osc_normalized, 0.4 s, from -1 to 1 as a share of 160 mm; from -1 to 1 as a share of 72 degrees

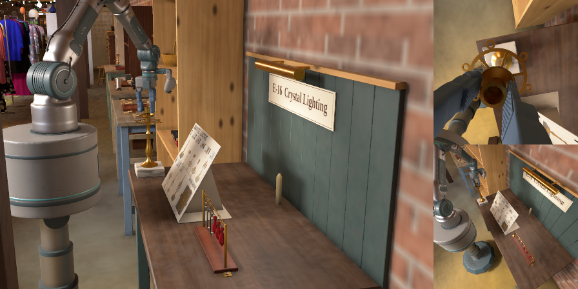R 494 294 293, 0 0 -100, 75 -66 0, 35. Base. Camera -264 -1781 681, 45 86 -24, 89 -46 0

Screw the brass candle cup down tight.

[0.024, 0.003, -0.003, 0.001, 0.001, 0.123, 0.03, 0.000, 0.000, 0.000]
